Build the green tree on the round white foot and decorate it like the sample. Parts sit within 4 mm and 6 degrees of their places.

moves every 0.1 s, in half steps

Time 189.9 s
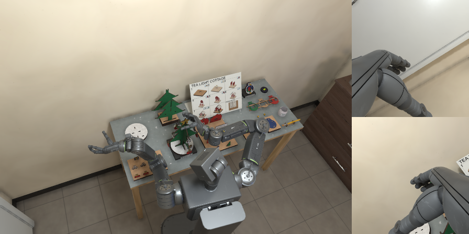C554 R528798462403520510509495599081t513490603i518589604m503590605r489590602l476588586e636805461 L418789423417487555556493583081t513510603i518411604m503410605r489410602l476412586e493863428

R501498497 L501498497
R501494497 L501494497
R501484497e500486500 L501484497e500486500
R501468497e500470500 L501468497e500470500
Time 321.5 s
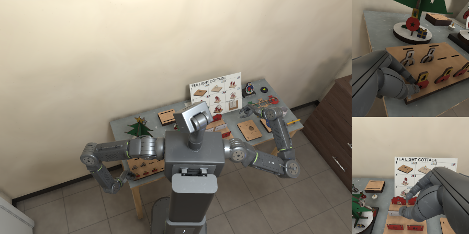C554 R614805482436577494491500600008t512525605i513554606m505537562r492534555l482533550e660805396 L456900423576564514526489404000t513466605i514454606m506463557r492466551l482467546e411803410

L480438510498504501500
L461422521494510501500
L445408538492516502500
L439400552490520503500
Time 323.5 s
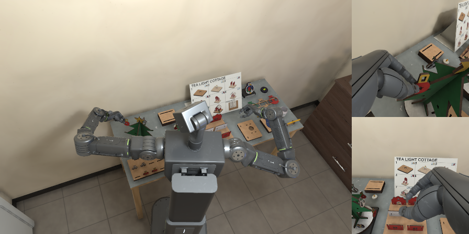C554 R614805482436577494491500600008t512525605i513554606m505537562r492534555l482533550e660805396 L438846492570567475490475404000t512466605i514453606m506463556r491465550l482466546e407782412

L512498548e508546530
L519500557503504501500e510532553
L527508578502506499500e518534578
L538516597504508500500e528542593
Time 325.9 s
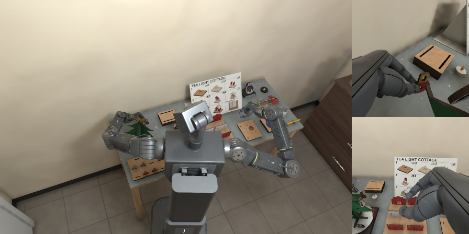C554 R614805482436577494491500600008t512525605i513554606m505537562r492534555l482533550e660805396 L466886521572567481482491402000t513466605i514453606m506463556r491465550l482466546e430819443

hold
hold
L498498492509502496500
L497500486515504495500
L497500484515504495500
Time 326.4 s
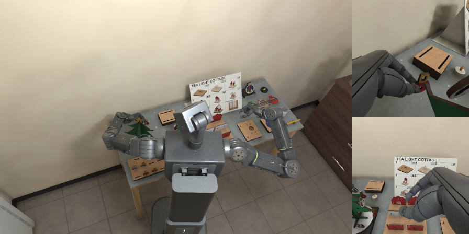C554 R614805482436577494491500600008t512525605i513554606m505537562r492534555l482533550e660805396 L466885520573566482481495402000t513466605i514453606m506463556r491465550l482466546e430820441

L497500484509504496500
L498498487
L498498487
hold
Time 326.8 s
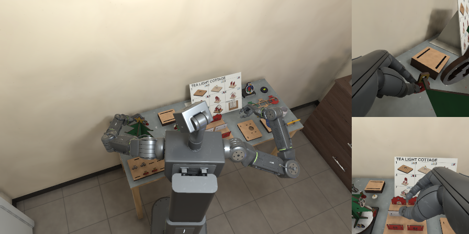C554 R614805482436577494491500600008t512525605i513554606m505537562r492534555l482533550e660805396 L465886518574566484480499402000t513466605i514453606m506463556r491465550l482466546e429821439

hold
hold
hold
L498502492
L497504486
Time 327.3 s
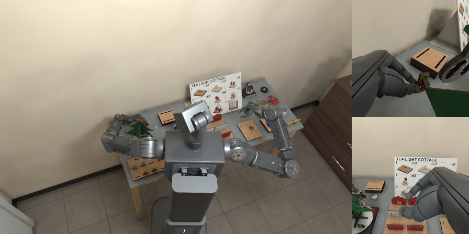C554 R614805482436577494491500600008t512525605i513554606m505537562r492534555l482533550e660805396 L465886518574565484480499402000t513466605i514453606m506463556r491465550l482466546e429821439

L497506484500502500500
L497506486
hold
L500502496t501495498i501505498
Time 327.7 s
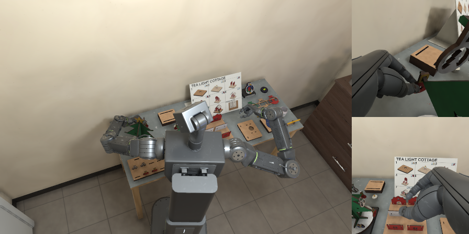C554 R614805482436577494491500600008t512525605i513554606m505537562r492534555l482533550e660805396 L465887515574566483479499402000t513466605i514453606m506463556r491465550l482466546e428821437

Lt500498500i500502500
Lt500501500i500499500
Lt500501500i500499500
Lt500502500i500498500
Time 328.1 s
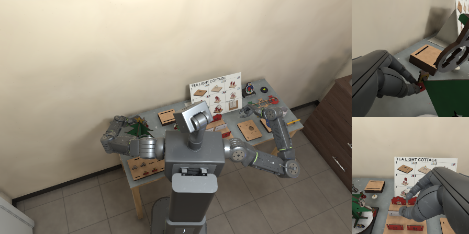C554 R614805482436577494491500600008t512525605i513554606m505537562r492534555l482533550e660805396 L465887515574565483479499402000t512467606i513452606m506463556r491465550l482466546e428821437

Lt500503500i499498500
Lt500507499i499495499m500500501r500500501l500500501
Lt500508499i499494499m500500502r500500502
Lt500505499i499496499m500499503l500500501
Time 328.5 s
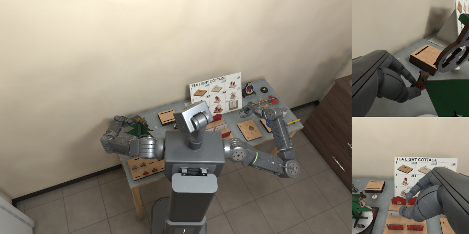C554 R614805482436577494491500600008t512525605i513554606m505537562r492534555l482533550e660805396 L465887515574565483479499402005t512473605i513448605m506463557r491465551l482466546e428821438

Li500498500m499499503r500500502l500500501
Lm499500502l500500501
Lm500500502r500500502l500500501
Li500501500l500500501
hold
Lm500500501r500500501l501500501
hold
Lm500501501
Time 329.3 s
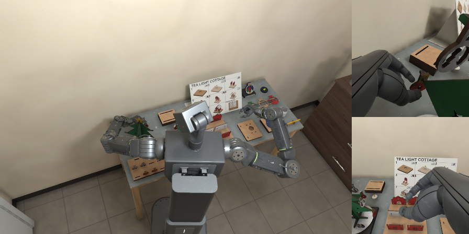C554 R614805482436577494491500600008t512525605i513554606m505537562r492534555l482533550e660805396 L465887515574565483479499402008t512475604i513446605m506463562r491465555l482466549e428821438

R500486496 L491490500r500501501l500501501
R499462494 L474476502
R499436494e515460513 L462450503501500502500
R500412496e520446519 L459420507502500504500
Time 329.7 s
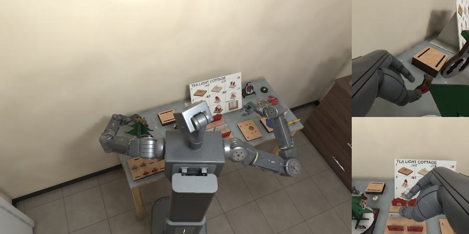C554 R614799482436577494491500600008t512525605i513554606m505537562r492534555l482533550e661803397 L461882516573566483479499402007t512475604i513447605m506464562r491466556l482467550e427819437

R498418496e519448520 L465392501503500505500
R498444496 L475374490504500507500
L484366472502500508500
L491364460501498506500
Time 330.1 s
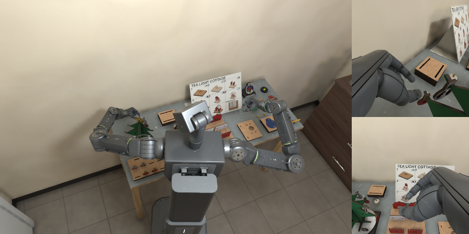C554 R614790482436577494491500600008t512525605i513554606m505537562r492534555l482533550e663796400 L456862515570569484479499402007t512475604i513447605m506464562r491466556l482467550e417807432

L496366451501498506500
L498368445502498504500
L500370440502498504500
L502374437502496504500
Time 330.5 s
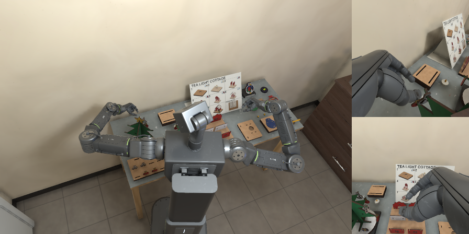C554 R614790482436577494491500600008t512525605i513554606m505537562r492534555l482533550e663796400 L456841506568572487481500402007t512475604i513447605m506464562r491466556l482467550e409791421

L502374432500496504500
Re500502500 L503376429500496504500e490394425
L505378424500496504500e500378422
L508380420500494504500e514362424
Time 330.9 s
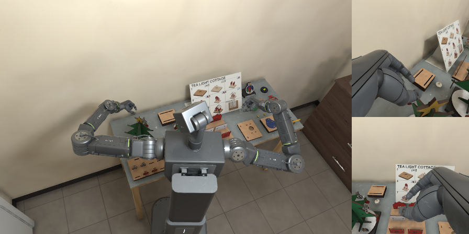C554 R614790482436577494491500600008t512525605i513554606m505537562r492534555l482533550e663796400 L456821495566574489485500401007t512475604i513447605m506464562r491466556l482467550e407773408

L511388417502492504500e531350422
L512402414503488505500e548350416
L509428427503488505500e551378426
L505458451
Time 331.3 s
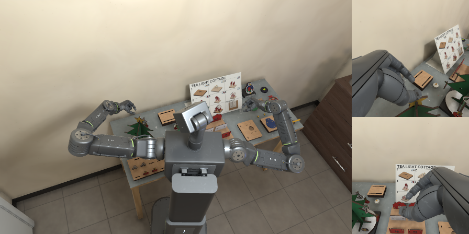C554 R614790482436577494491500600008t512525605i513554606m505537562r492534555l482533550e663796400 L458806483564577495491500400007t512475604i513447605m506464562r491466556l482467550e413749395

hold
hold
L497498499
hold
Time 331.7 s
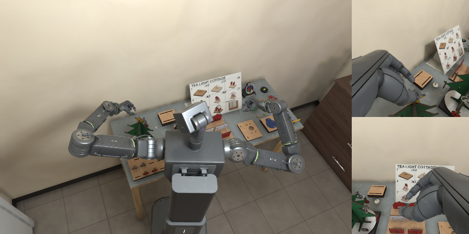C554 R614790482436577494491500600008t512525605i513554606m505537562r492534555l482533550e663796400 L458805481564577495492500400007t512475604i513447605m506464562r491466556l482467550e415745392

hold
hold
hold
hold
hold
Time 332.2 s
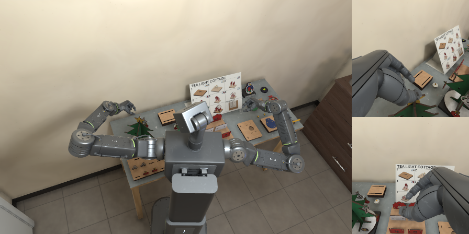C554 R614790482436577494491500600008t512525605i513554606m505537562r492534555l482533550e663796400 L458805481564577495492500400007t512475604i513447605m506464562r491466556l482467550e415745392

B500498502
L501498497 B500492510
B500482521
B501472533
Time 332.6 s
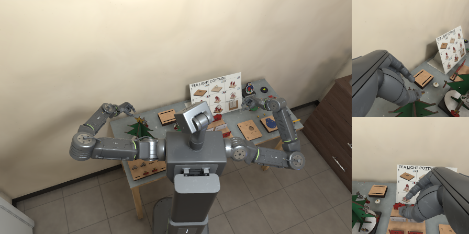C554 R613789485437577491487500599008t512525605i513554606m505537562r492534555l482533550e666796404 L457805478565576498496500400007t512475604i513447605m506464562r491466556l482467550e419745388

R513502498501500502500 B502463542
B502456551
B503449559
B504444566
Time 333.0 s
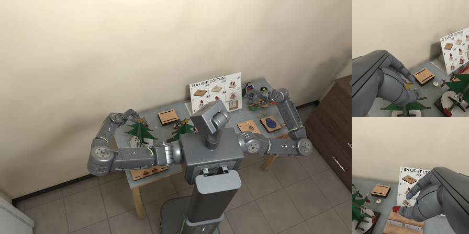C554 R618790498439577481471500596008t512525605i513554606m505537562r492534555l482533550e681796425 L466805466564577508512501401007t512475604i513447605m506464562r491466556l482467550e438745372

B504440571
B504438574
B504436575
L503500501 B505437575
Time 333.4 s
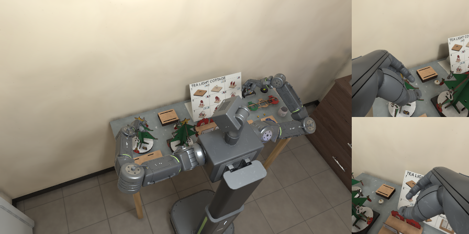C554 R619790516444577468450500587008t512525605i513554606m505537562r492534555l482533550e696796458 L477805451560576522534501406007t512475604i513447605m506464562r491466556l482467550e471745354

B505438573
B504441569
B503446563
B503453556
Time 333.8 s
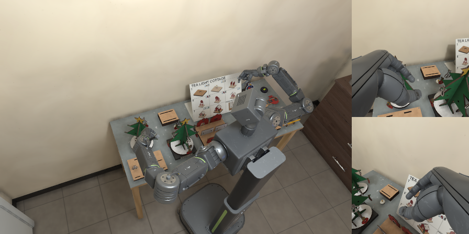C554 R617790534452576457434500575008t512525605i513554606m505537562r492534555l482533550e704796493 L491804441555577534552501415007t512475604i513447605m506464562r491466556l482467550e505745345

B502460548
B501467539
B501476528
B500485517
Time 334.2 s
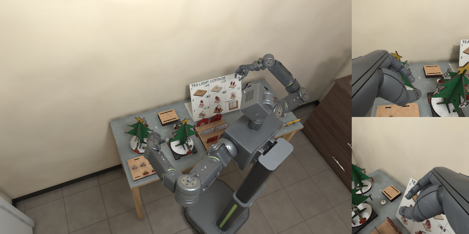C554 R614790542456577453426500568008t512525605i513554606m505537562r492534555l482533550e704796514 L498805437551577539561501421007t512475604i513447605m506464562r491466556l482467550e525745342

hold
hold
hold
R500498496
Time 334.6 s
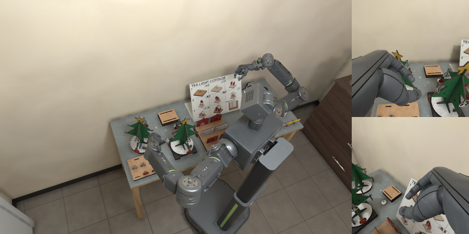C554 R613790542457577453426500567008t512525605i513554606m505537562r492534555l482533550e705796515 L498805436551576540561501421007t512475604i513447605m506464562r491466556l482467550e527745342

hold
hold
hold
R502508499e500508500 L502508499e500508500
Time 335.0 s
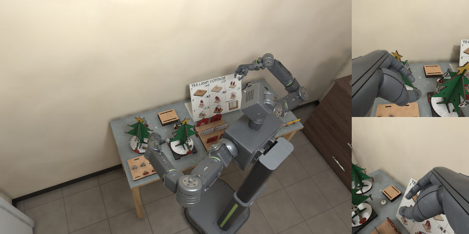C554 R613790542457577452426500567008t512525605i513554606m505537562r492534555l482533550e705796515 L499805437551577540561500421007t512475604i513447605m506464562r491466556l482467550e527745342

R501520497e500522500 L501520497e500522500
R501536497e500538500 L501538497e500538500
R501552497e499550498 L501552497e498550501
R502562499e501558497 L502562499e496556500
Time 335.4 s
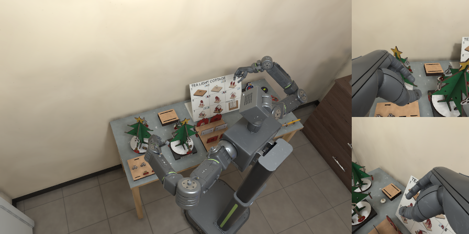C554 R613796542457577453426500567008t512525605i513554606m505537562r492534555l482533550e705801515 L498811436551577540561501421007t512475604i513447605m506464562r491466556l482467550e527750342

R502562499e501558497 L502560499e496556500
R501558497e501554497 L502558499e498554501
R501554497e500554500 L501554497e500554500
R501552497e500554500 L501554497e500554500
